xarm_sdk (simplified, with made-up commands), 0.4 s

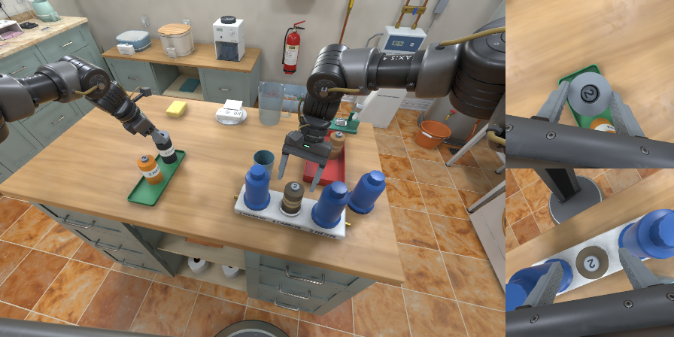R 498 -79 171, -39 16 -91, 38 92 0, 80. L 694 387 127, 30 -30 -90, -70 -71 1, 57. Base. Head 5 49. Camera 128 7 635, 65 6 -75, 9 -100 0
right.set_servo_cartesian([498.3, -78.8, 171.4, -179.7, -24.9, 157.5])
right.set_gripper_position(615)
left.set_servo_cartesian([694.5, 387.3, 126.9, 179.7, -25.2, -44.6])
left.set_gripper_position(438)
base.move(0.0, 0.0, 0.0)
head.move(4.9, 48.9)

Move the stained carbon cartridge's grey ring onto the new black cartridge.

right.set_servo_cartesian([498.3, -78.9, 171.4, -179.7, -24.9, 157.5])
left.set_servo_cartesian([695.0, 387.1, 115.6, 179.7, -25.2, -44.6])
left.set_gripper_position(364)
